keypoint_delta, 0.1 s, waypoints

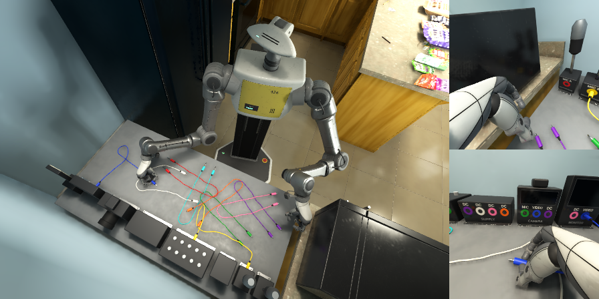R -372 1224 432, 38 86 -34, -68 0 -73, 0, tips 18 38 122, 19 62 123, 7 47 79, -11 44 70. L 360 1063 180, -31 93 -20, -56 0 83, 10, tips 17 -32 122, 18 -70 124, 7 -47 80, -11 -43 71. Base. Camera 1229, 3 88 47, 100 -4 0

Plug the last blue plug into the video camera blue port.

R500500500t505538477i509466472m500500497r500500499 L500500500502500497497499504t500499500i500500500m500500500r499500499 B500500500
